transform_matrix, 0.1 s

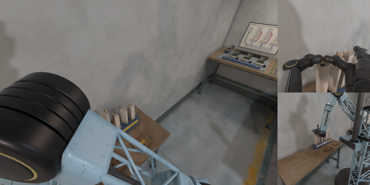R 440 513 329, 99 10 0, 10 -99 1, 2, tips 0 -16 157, 30 100 174, 0 9 160, -30 111 168. Base. Camera 25 193 908, 76 -10 -64, -13 -99 0
matrix: -0.001 0.100 0.995 0.440 0.005 -0.995 0.100 0.513 1.000 0.005 0.000 0.329; gripper: 0.002; thumb: 0.000 -0.016 0.157; index: 0.030 0.100 0.174; middle: 0.000 0.009 0.160; ring: -0.030 0.111 0.168
base: 0.000 0.000 0.000

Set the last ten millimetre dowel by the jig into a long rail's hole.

matrix: -0.001 0.100 0.995 0.440 0.005 -0.995 0.100 0.513 1.000 0.005 0.000 0.327; gripper: 0.000; thumb: 0.000 -0.014 0.156; middle: 0.000 0.006 0.158
